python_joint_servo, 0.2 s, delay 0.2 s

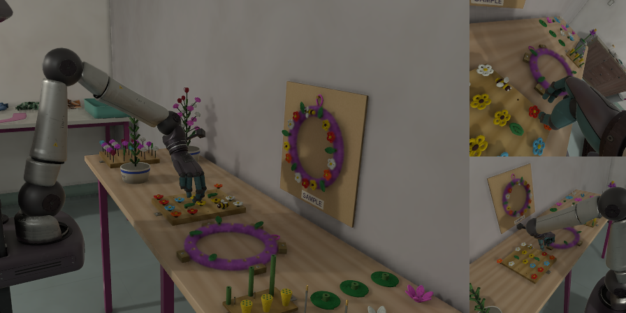R joints -16 14 -12 106 -39 65 107, 474 -71 82, 1 0 -100, 12 -99 0, 28, tips 15 25 124, 24 68 125, 6 69 125, -10 40 66, -22 39 60. Torso joints 466. Base. Camera -92 -1206 557, 51 82 -26, 85 -52 3
arm.servo_j([-0.282, 0.239, -0.204, 1.852, -0.676, 1.129, 1.862])
arm.gripper.move(0.028)
arm.move_thumb(0.015, 0.025, 0.124)
arm.move_index(0.024, 0.068, 0.125)
arm.move_middle(0.006, 0.069, 0.125)
arm.move_ring(-0.010, 0.040, 0.066)
arm.move_little(-0.022, 0.039, 0.060)
torso.move(0.466)
base.move(0.000, 0.000, 0.000)

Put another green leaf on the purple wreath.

arm.servo_j([-0.351, 0.360, -0.114, 1.720, -0.606, 1.308, 2.070])
arm.move_thumb(0.015, 0.026, 0.124)
arm.move_little(-0.021, 0.039, 0.060)
